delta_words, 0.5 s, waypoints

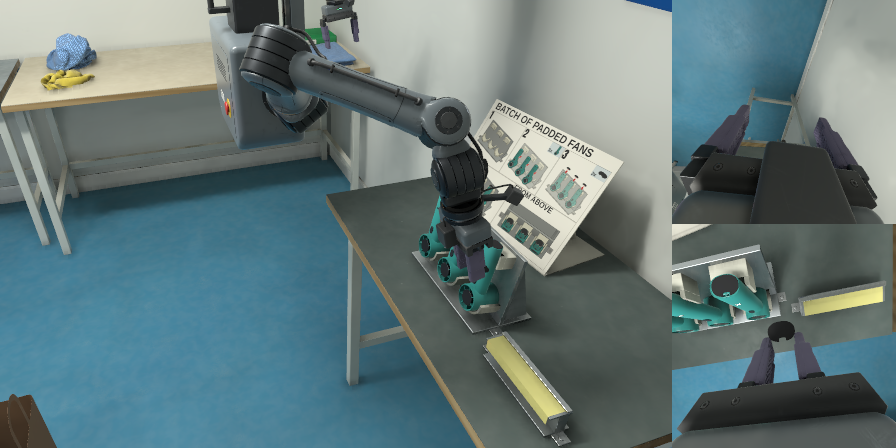R 241 597 759, 25 97 7, 31 -1 -95, 30. L 20 488 1868, 16 98 -7, 92 -12 36, 94. Base. Camera 788, 0 55 83, 100 0 0

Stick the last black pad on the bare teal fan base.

R left 31 up 30 away 192 tipnear 3 tipleft 12 close 4 L right 0
